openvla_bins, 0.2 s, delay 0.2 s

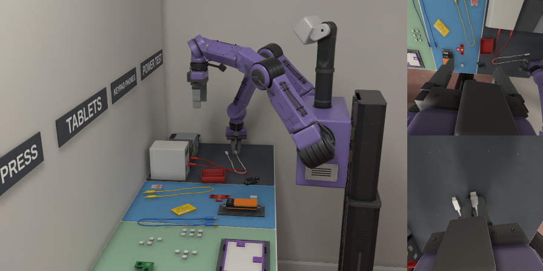R 156 74 2282, 0 90 45, 99 -5 9, 15. L -14 -131 1814, 2 95 32, 22 -31 92, 94. Base. Camera 814, -2 -95 -32

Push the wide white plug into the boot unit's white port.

127 111 123 128 124 127 0 128 128 128 128 128 128 255 128 128 128
